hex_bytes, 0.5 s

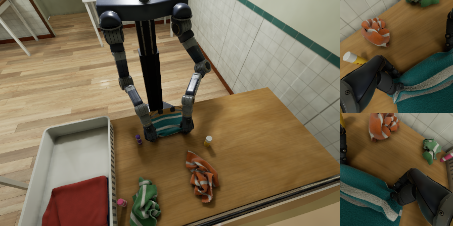R -102 912 475, 13 97 21, 26 17 -95, 2, tips 16 30 124, 20 47 125, 2 47 125, -13 47 121, -28 49 109. L 74 915 523, -22 97 12, -25 -18 95, 15, tips 15 -20 125, 20 -48 125, 3 -50 126, -13 -47 122, -28 -49 109. Base. Camera 1733, -1 80 59, 100 1 0

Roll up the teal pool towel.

8007FD78A7498027DDFEE8008008008008008008008008008008008008008008007FE7F87758D980480DFFE8097D77F37F980C7F9804813800800800800800800800800800800
